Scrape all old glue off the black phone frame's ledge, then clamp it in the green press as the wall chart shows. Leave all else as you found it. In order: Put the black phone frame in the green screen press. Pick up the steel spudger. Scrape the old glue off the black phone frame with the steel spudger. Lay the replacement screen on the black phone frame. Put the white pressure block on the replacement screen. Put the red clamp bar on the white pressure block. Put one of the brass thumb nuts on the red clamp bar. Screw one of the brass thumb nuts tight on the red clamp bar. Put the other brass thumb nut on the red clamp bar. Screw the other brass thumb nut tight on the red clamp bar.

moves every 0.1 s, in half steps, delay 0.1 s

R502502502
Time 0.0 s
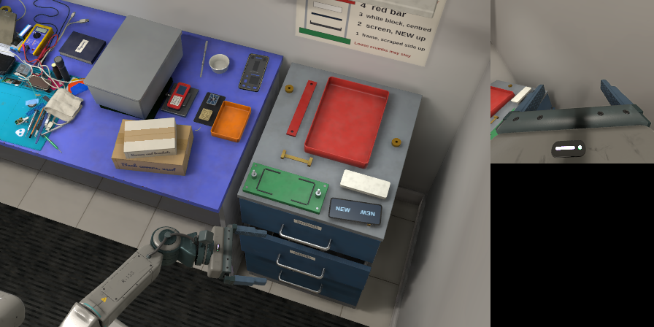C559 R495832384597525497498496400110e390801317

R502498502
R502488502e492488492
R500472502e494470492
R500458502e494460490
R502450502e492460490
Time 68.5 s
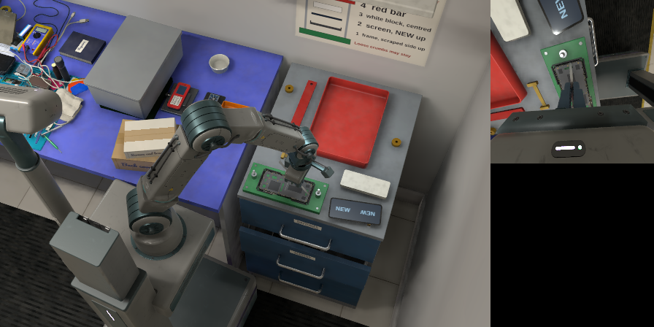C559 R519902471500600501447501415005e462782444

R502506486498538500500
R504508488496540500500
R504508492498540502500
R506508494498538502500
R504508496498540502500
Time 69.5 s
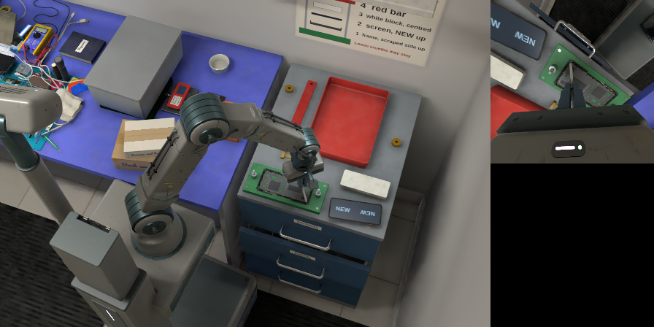C559 R522902470501600501405501469004e462783449

R500508498498540504500
R502508500498540504500
R502508500500538504500
R498508500500538502500
R494506502500540502500
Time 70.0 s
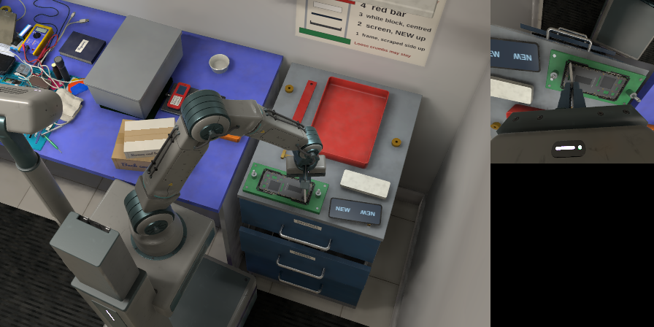C559 R524902471501600500400501503005e462783452

R490506502500540504500
R488506502500536504500
R484506502500524502500
R478506504
R476506504
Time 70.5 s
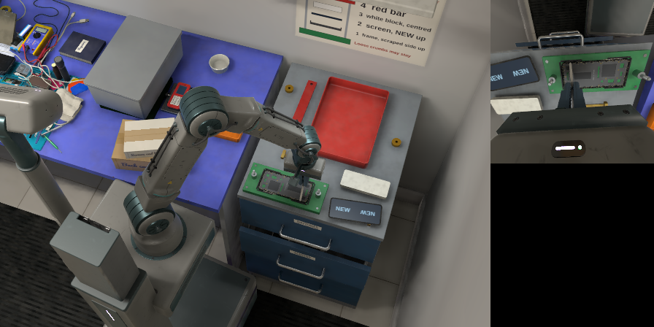C559 R522902472501600500406501533005e460783454

R476506504
R476506504
R476506504
R476506504
R474506504
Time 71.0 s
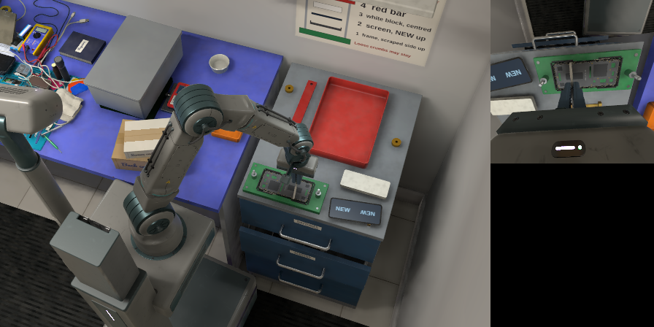C559 R517902474502600500406501534005e457782455

R474506504
R476506504
R484506502
hold
hold
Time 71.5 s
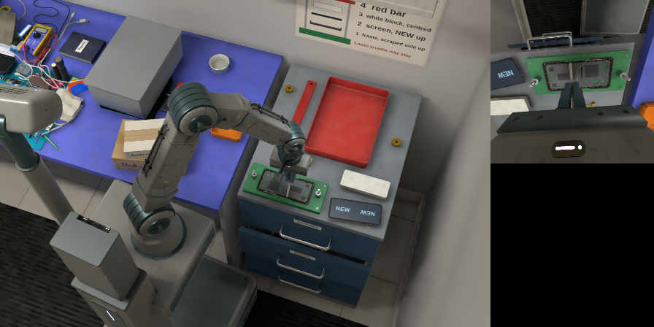C559 R513902475501600500406501534004e455780455

R488506502
R480506506500502504500
R476506508
R476504506
R476504506
